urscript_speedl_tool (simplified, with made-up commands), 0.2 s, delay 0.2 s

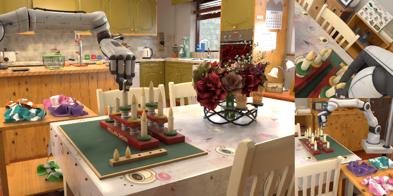R -93 148 1099, 2 100 -3, 69 -3 -73, 2, tips 21 50 176, 22 82 179, 9 63 100, -14 58 88, -30 58 80. Camera 1136, 0 18 98, 100 1 0

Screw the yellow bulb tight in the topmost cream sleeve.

speedl(in_tool([0.000, 0.000, 0.000, 0.00, 0.00, 0.00]), a=5)
rq_move(240)
set_thumb([-0.040, 0.005, 0.002])
set_index([0.038, -0.006, 0.002])
set_middle([0.000, 0.000, 0.000])
set_ring([0.000, 0.000, 0.000])
set_little([0.000, 0.000, 0.000])
